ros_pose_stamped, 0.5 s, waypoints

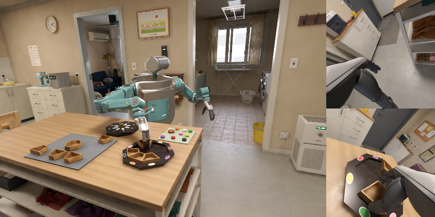R 635 -325 891, -1 0 -100, 97 -24 -1, 54, tips 15 10 124, 21 79 125, 4 79 125. L 333 387 815, -19 0 -98, -98 0 19, 96, tips 15 12 123, 21 -106 124, 4 -106 125. Base. Camera 1467 -647 1337, -85 45 -28, 48 88 -4
right_pose: {position: {x: 0.6349, y: -0.3246, z: 0.8914}, orientation: {x: -0.789, y: -0.615, z: 0.002, w: 0.004}}
right_gripper: {position: 0.0541}
right_thumb: {thumb_x: 0.0152, thumb_y: 0.0096, thumb_z: 0.1244}
right_index: {index_x: 0.0214, index_y: 0.0787, index_z: 0.1253}
right_middle: {middle_x: 0.0037, middle_y: 0.0788, middle_z: 0.1253}
left_pose: {position: {x: 0.3325, y: 0.3870, z: 0.8151}, orientation: {x: 0.704, y: -0.704, z: -0.067, w: 0.068}}
left_gripper: {position: 0.0960}
left_thumb: {thumb_x: 0.0152, thumb_y: 0.0120, thumb_z: 0.1231}
left_index: {index_x: 0.0212, index_y: -0.1056, index_z: 0.1242}
left_middle: {middle_x: 0.0041, middle_y: -0.1062, middle_z: 0.1253}
base: {forward: 0.0000, left: 0.0000, turn_left: 0.000}

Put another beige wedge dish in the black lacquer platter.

right_pose: {position: {x: 0.6297, y: -0.3236, z: 0.8856}, orientation: {x: -0.789, y: -0.615, z: 0.001, w: 0.004}}
right_gripper: {position: 0.0392}
right_thumb: {thumb_x: 0.0162, thumb_y: 0.0229, thumb_z: 0.1235}
right_index: {index_x: 0.0208, index_y: 0.0709, index_z: 0.1242}
right_middle: {middle_x: 0.0042, middle_y: 0.0739, middle_z: 0.1241}
base: {forward: 0.0001, left: 0.0000, turn_left: 0.000}
